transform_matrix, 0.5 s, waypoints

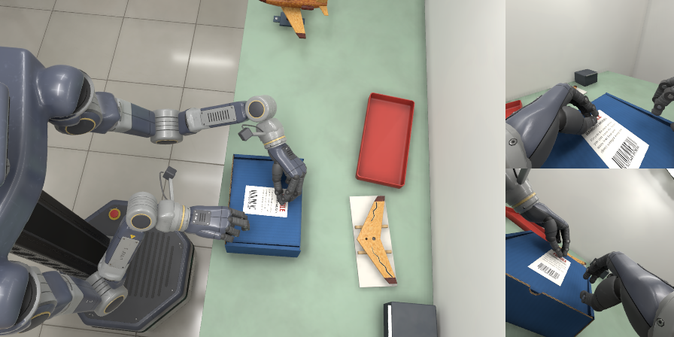R 465 25 140, 53 1 -85, 84 2 53, 22, tips 15 28 124, 24 65 125, 6 65 125, -10 40 66, -21 39 60. L 573 110 117, -6 -71 -70, -86 39 -32, 0, tips 15 -41 124, 24 -50 125, 7 -49 124, -10 -41 61, -22 -40 55. Base. Camera 532 -238 1224, -4 36 -93, 99 10 0
right matrix: -0.023 0.845 0.534 0.465 1.000 0.018 0.015 0.025 0.003 0.535 -0.845 0.140; gripper: 0.022; thumb: 0.015 0.028 0.124; index: 0.024 0.065 0.125; middle: 0.006 0.065 0.125; ring: -0.010 0.040 0.066; little: -0.021 0.039 0.060
left matrix: -0.500 -0.864 -0.063 0.573 -0.588 0.392 -0.707 0.110 0.635 -0.316 -0.704 0.117; gripper: 0.000; thumb: 0.015 -0.041 0.124; index: 0.024 -0.050 0.125; middle: 0.007 -0.049 0.124; ring: -0.010 -0.041 0.061; little: -0.022 -0.040 0.055
base: 0.000 0.000 0.000

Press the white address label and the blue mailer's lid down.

right matrix: -0.021 0.845 0.534 0.467 1.000 0.017 0.013 0.026 0.002 0.534 -0.845 0.139; middle: 0.006 0.064 0.125; ring: -0.010 0.041 0.066
left matrix: -0.495 -0.866 -0.070 0.573 -0.592 0.395 -0.702 0.110 0.636 -0.306 -0.708 0.110; gripper: 0.001; thumb: 0.015 -0.045 0.123; index: 0.024 -0.049 0.124; middle: 0.006 -0.048 0.124; little: -0.021 -0.040 0.055
